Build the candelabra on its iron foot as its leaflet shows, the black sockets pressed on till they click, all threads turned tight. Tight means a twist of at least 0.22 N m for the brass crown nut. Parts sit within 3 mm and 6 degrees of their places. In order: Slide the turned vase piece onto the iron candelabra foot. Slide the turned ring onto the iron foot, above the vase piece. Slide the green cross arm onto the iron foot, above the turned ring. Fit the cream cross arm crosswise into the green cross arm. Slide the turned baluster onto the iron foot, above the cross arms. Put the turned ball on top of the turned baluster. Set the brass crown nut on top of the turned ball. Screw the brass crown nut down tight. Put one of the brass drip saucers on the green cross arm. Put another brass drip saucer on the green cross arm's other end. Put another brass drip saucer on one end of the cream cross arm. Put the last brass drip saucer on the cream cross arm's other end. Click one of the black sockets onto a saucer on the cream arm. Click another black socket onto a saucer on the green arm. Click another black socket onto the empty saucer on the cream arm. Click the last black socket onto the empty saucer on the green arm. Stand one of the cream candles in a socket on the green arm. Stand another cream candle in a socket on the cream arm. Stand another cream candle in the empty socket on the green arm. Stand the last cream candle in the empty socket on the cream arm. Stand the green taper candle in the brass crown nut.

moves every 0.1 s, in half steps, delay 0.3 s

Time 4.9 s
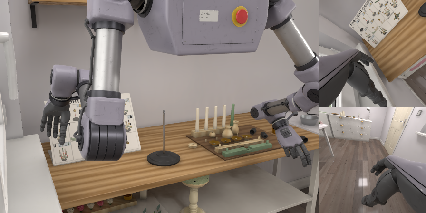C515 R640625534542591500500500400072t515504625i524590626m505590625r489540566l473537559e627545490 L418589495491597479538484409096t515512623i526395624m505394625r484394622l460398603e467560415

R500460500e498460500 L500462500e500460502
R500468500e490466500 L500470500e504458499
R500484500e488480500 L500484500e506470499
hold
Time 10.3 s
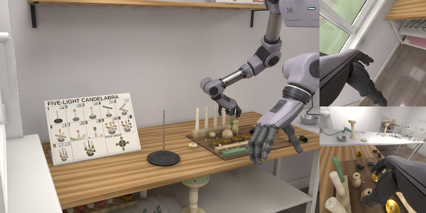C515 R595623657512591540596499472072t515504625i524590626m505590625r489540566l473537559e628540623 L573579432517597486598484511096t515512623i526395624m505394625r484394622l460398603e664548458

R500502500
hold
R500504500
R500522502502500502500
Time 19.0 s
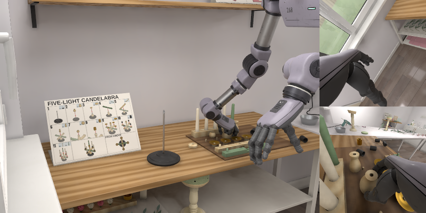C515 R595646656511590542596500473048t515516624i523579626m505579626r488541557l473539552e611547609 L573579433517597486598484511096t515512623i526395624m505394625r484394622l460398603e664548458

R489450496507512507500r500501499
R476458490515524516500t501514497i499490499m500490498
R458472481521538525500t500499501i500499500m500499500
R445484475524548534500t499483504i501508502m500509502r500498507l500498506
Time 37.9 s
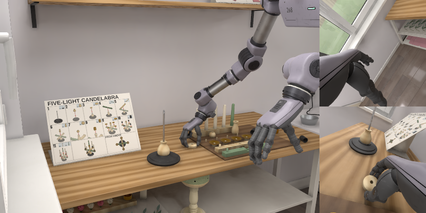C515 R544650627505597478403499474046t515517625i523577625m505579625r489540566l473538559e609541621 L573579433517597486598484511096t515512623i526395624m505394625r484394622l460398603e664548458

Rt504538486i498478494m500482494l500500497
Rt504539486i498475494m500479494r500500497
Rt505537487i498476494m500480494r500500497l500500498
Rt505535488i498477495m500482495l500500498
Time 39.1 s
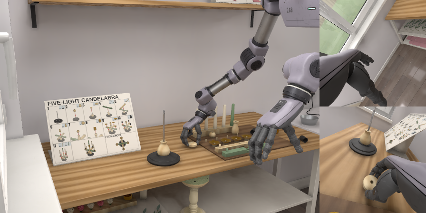C515 R544646628506597478403500474040t515520624i523575625m505575625r488541557l472539552e615540624 L573579433517597486598484511096t515512623i526395624m505394625r484394622l460398603e664548458

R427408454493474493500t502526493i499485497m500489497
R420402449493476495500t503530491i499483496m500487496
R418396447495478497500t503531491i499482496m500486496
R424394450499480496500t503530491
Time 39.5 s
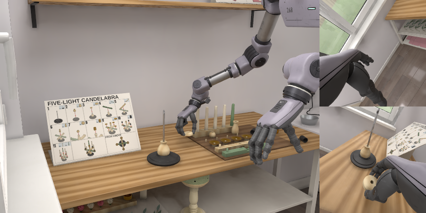C515 R534628621513596476408502460040t515519624i523575625m505575625r488543556l472540551e615538628 L573579433517597486598484511096t515512623i526395624m505394625r484394622l460398603e664548458

R427394452502484498500t503529492i499483496m500487496
R431390451502486500500t503525494i499486497m500489497
R439398454502490502500i499485497
R450412458502494502500t503521495i499488498m500491498
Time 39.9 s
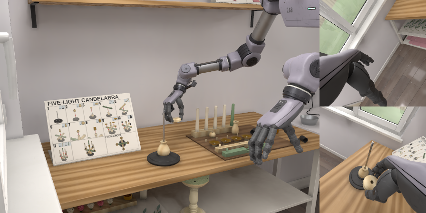C515 R518605610518596477415504448040t514520624i523574625m505575625r488543556l472540551e606537627 L573579433517597486598484511096t515512623i526395624m505394625r484394622l460398603e664548458

R465434461500496502500t502518496i499489498m500493498
R479472473t502519496m500492498
R489500484500500500500t502515497i499490498m500494498
R494510491t502516497m500493498
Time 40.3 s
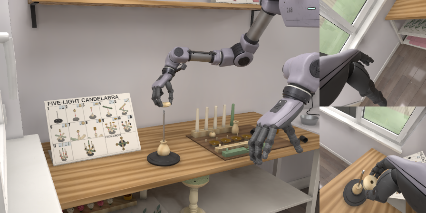C515 R507587601518596480418504443040t515520624i523575626m505575625r488543556l472540551e598536625 L573579433517597486598484511096t515512623i526395624m505394625r484394622l460398603e664548458

Rt502518496
Rt502519496i499489498m500492498
Rt502520496i499488498
R502500498t502526494i499486497m500489497
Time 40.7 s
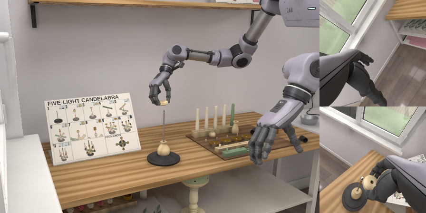C515 R505587599518596480418504443040t515519624i523575625m505575625r488543556l472540551e596538622 L573579433517597486598484511096t515512623i526395624m505394625r484394622l460398603e664548458

R503502483503500504500t503528492i499484496m500488496
R506504466507500507500t502520496i499488498m500491498
R505504461507500507500t502521495
R504502467505500505500t502520496m500492498
R504504477505500503500t502519496i499489498
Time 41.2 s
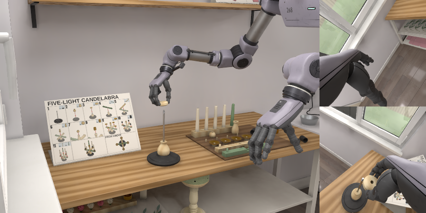C515 R506587595516597482418503443040t515520624i523574625m505575625r488543556l472540551e598540619 L573579433517597486598484511096t515512623i526395624m505394625r484394622l460398603e664548458

R503506483t502518496m500492498
R501508492502500502500
R500510498
R500514500
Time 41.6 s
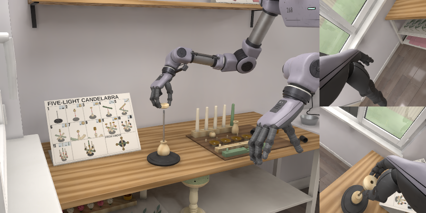C515 R507588590513598485418503443040t515519624i523575626m505575625r488543556l472540551e600543614 L573579433517597486598484511096t515512623i526395624m505394625r484394622l460398603e664548458

R500514500
R500510500
R500508500
hold
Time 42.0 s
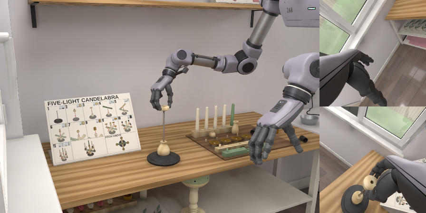C515 R506591590513598486418503443040t515519624i523575626m505575625r488543556l472540551e600544612 L573579433517597486598484511096t515512623i526395624m505394625r484394622l460398603e664548458

hold
hold
R498526502495500497500
R498554502489500494500
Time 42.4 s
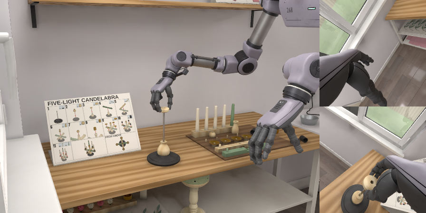C515 R506592589513598486418503443040t515519624i523575626m505575625r488543556l472540551e600544612 L573579433517597486598484511096t515512623i526395624m505394625r484394622l460398603e664548458

R498576500488500492500
R498582502491500493500t502522495i499487497m500491497
R500588500493500497500t502525494i499486497m500490497
R500586500t503528493i499484497m500488497
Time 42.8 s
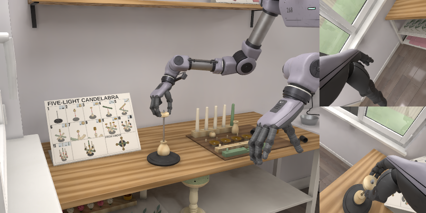C515 R506602590517597480418503443040t515519624i523575626m505575625r488543556l472540551e597544610 L573579433517597486598484511096t515512623i526395624m505394625r484394622l460398603e664548458

R500580500t503528492
R502570500
R502552500t502527493m500489497
R500530498t502525494i499486497m500489497
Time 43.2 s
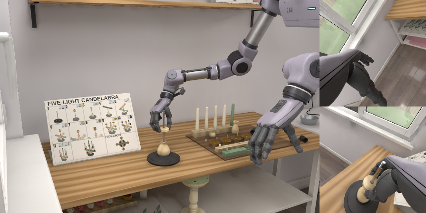C515 R506620590518596477418502443039t515520624i523574626m505574625r488543556l472540551e590543604 L573579433517597486598484511096t515512623i526395624m505394625r484394622l460398603e664548458

R498514500t502523494m500490497
Rt502516497i499490498m500494499
Rt502515497i499491498m500495499
Rt501516497m500494499
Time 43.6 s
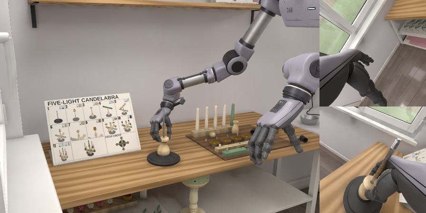C515 R506628590518596477418502443040t515519624i523574626m505574625r488543556l472540551e585542601 L573579433517597486598484511096t515512623i526395624m505394625r484394622l460398603e664548458

Rt501514498i500492499m500495499
Rt500505500i500497500m500498500
Rt500499500i500501500m500501500
hold
Ri500501500m500501500
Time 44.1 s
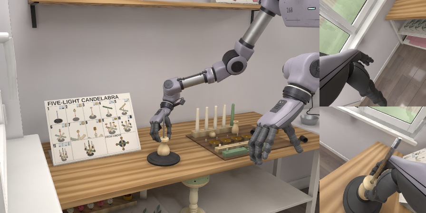C515 R506628590518596478418502443041t515518625i523575626m505575625r488543556l472540551e585542601 L573579433517597486598484511096t515512623i526395624m505394625r484394622l460398603e664548458

Rt500499500i500501500m500501500
Rt500497500i500503500m500503500
Rt500494500i500505500m500506500r500499503l500499502
Rt500496500i500504500m500504500r500497506l500499504
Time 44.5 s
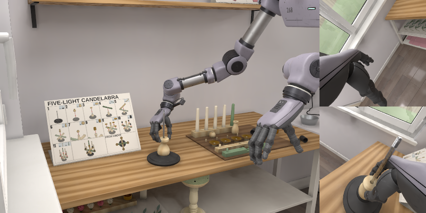C515 R506628590518596478418502443045t515517625i523577626m505576625r488543556l472540551e585542601 L573579433517597486598484511096t515512623i526395624m505394625r484394622l460398603e664548458

Rt500499500i500502500r500497506l500499504
R498498502t500499500i500501500r500498506l500499505
R486480515i500501500m500501500r500500505l500499504
R477462532502498500500t500502500i500498500m500498500r500500504l500499504
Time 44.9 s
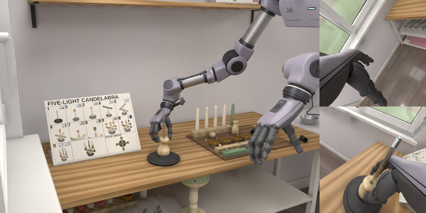C515 R506628590518596478418502443054t515512625i524581626m505581625r489540561l473539554e585542601 L573579433517597486598484511096t515512623i526395624m505394625r484394622l460398603e664548458

R484460549505494503500t500505500i500495500m500495500
R508472557509486507500
R541488560514474508500t500505500i500496500m500496500
R568500555515464506500t501508499i500495499m500497499r500500499l500500499
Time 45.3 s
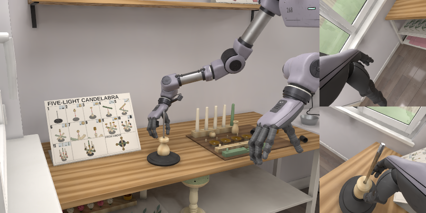C515 R503622596517596480419502442051t515514625i523579626m505579625r489540566l473538559e584541605 L573579433517597486598484511096t515512623i526395624m505394625r484394622l460398603e664548458

R598516536513454504500t500501500i500499500m500499500r500500499l500499500
R619528518510446500500t500499500r500501500
R633534505506440501500r500500501l500500501
R632534500502440502500t500499500
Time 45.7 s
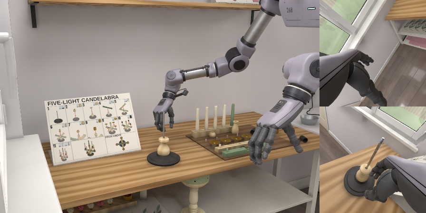C515 R516621607516599494436506424039t515521624i523574625m505575625r489540566l473538559e594541614 L573579433517597486598484511096t515512623i526395624m505394625r484394622l460398603e664548458

R636532499500442502500
R637528497498442502500
R640524498496442503500
R638522499494444503500
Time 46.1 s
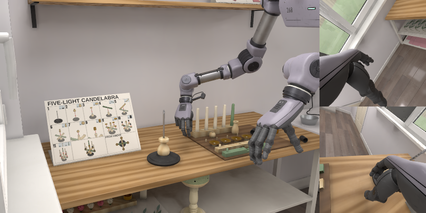C515 R545628608514599505474508404042t515518624i523575626m505575625r489540566l473538560e612543619 L573579433517597486598484511096t515512623i526395624m505394625r484394622l460398603e664548458

R640522498492446503500
R635520495491452506500
R630522490489458508500
R617524486491466508500
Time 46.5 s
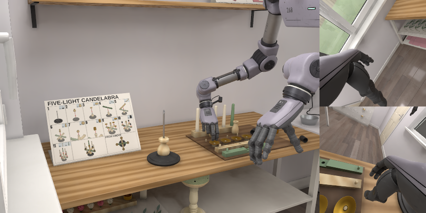C515 R574633608509599506515505401042t515518624i523575626m505575625r489540566l473538560e630541622 L573579433517597486598484511096t515512623i526395624m505394625r484394622l460398603e664548458

R585520487493478507500
R561514489495486507500
R530506497
R510502498498498500500
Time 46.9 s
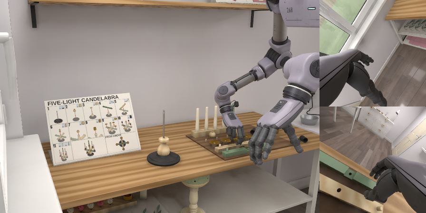C515 R598638605501600501539501408042t515518624i523575626m505575625r489540566l473538560e645537621 L573579433517597486598484511096t515512623i526395624m505394625r484394622l460398603e664548458

hold
hold
R498514498
R495528497
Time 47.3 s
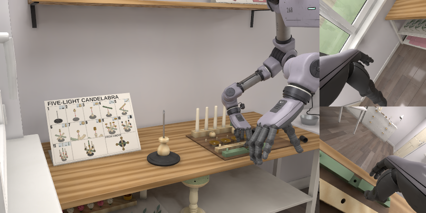C515 R602638604499600500542500409042t515518624i523575626m505575625r489540566l473538560e648537621 L573579433517597486598484511096t515512623i526395624m505394625r484394622l460398603e664548458

R495534495500500498500
R500532498
R500528500
R500524500
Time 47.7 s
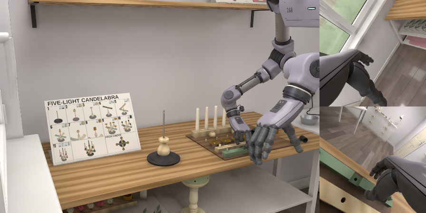C515 R601643604500600500542500409042t515518624i523575626m505575625r489540566l473538560e645540618 L573579433517597486598484511096t515512623i526395624m505394625r484394622l460398603e664548458

R500514500
hold
hold
Rt500502500i500497500m500499500
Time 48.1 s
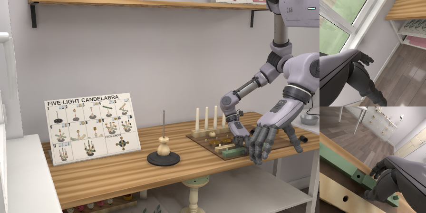C515 R601648604500600500542500409042t515518624i523575626m505575625r489540566l473538560e642542614 L573579433517597486598484511096t515512623i526395624m505394625r484394622l460398603e664548458

Rt500506500i499493500m500495500
Rt500509500i499490500m500492500
Rt500511500i499493500m500490500
Rt500501500i499494499m500495500
Rt500498499i500498499
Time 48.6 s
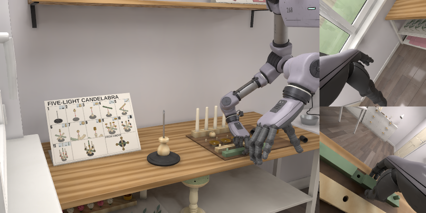C515 R601648604500600500542500409032t515523625i522569626m505571625r489540566l473538560e642542614 L573579433517597486598484511096t515512623i526395624m505394625r484394622l460398603e664548458

Rt501516495i499490497m500494497r500500498l500500498
Rt503533488i499485495m500487494r500500497
Rt505543481i498479492m500482491r500500497l500500497
Ri498478492r500500497
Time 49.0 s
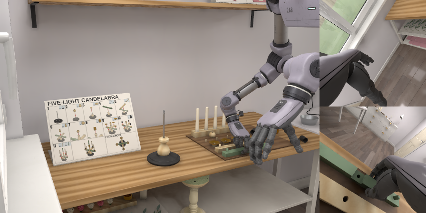C515 R601648604500600500542500409026t515524624i522565625m505566625r489540566l473538560e642542614 L573579433517597486598484511096t515512623i526395624m505394625r484394622l460398603e664548458

Rt506540482r500500497l500500498
Rr500500497l500500498
Rt506537484i498479493m500483492r500500497l500500498
R500496500t505533487i498481494m500485494r500501497l500500498
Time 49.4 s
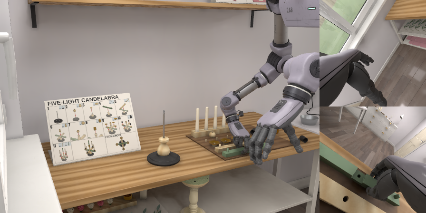C515 R601648604500600500542500409023t514527624i522566625m505566625r489540562l473538557e642542614 L573579433517597486598484511096t515512623i526395624m505394625r484394622l460398603e664548458

R500476500t505532488i499482494r500501497l500501498
R498454500502502500500t505530489i499483494m500486494l500501498
R484444499509508494500t505529490i499484495m500487495r500501498l500501498
R464444494518520487500t504527491i499485495m500488495l500501498
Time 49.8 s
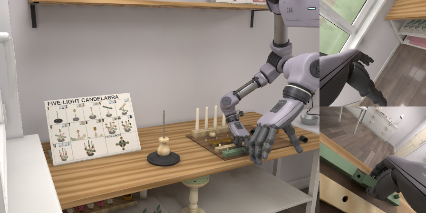C515 R601646604500600500542500409024t514527624i522565626m505566625r488541558l473538554e643541615 L573579433517597486598484511096t515512623i526395624m505394625r484394622l460398603e664548458

R436450485529536483500r500501499
R418458484539548481500t503526491r500501499l500501499
R410462483542556485500m500489496l500501499
R412462487541560491500t503527491
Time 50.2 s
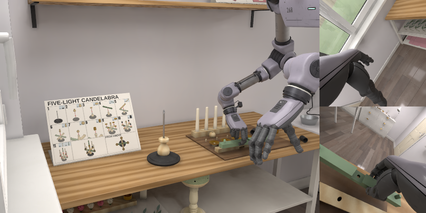C515 R595635603509599512529509405024t515526624i522566626m505566625r488542556l472539551e645539617 L573579433517597486598484511096t515512623i526395624m505394625r484394622l460398603e664548458

R421462491540560495500t504528490i499484495m500488495
R424462493538562497500
R426460493535566502500
R426458495534568506500
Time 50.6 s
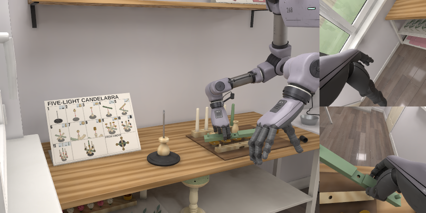C515 R577626601527590533489537408024t515526624i522566626m505566625r488543555l472540551e638546609 L573579433517597486598484511096t515512623i526395624m505394625r484394622l460398603e664548458

R430458494530568509500
R432458493528566511500
R435456497525566514500
R437454497523568516500
